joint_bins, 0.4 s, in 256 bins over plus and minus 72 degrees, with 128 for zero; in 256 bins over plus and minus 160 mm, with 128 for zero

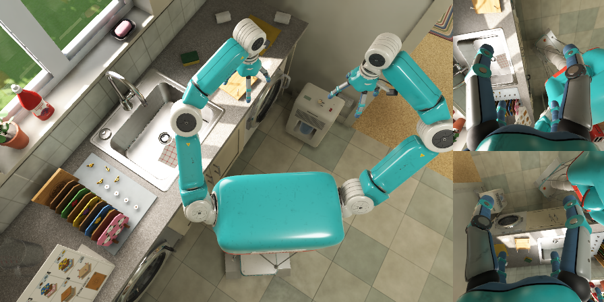R joints 145 69 -97 85 139 -115 -39, 331 -257 567, 0 0 -100, 0 100 0, 126, tips 0 -73 123, 72 0 123, 0 72 123, -72 0 123. L joints 136 36 -85 54 -48 116 -35, 410 82 560, 0 0 -100, 1 -100 0, 126, tips 0 73 123, 73 0 123, 0 -73 123, -73 0 123. Torso joints 560. Base. Camera -172 154 1438, 36 1 -93, -5 -100 -3

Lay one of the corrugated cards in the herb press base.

128 128 128 128 128 128 128 255 128 128 128 128 128 128 128 128 128 128 128 128 128 128 128 128 128 128 128 255 128 128 128 128 128 128 128 128 128 128 128 128 128 154 124 154
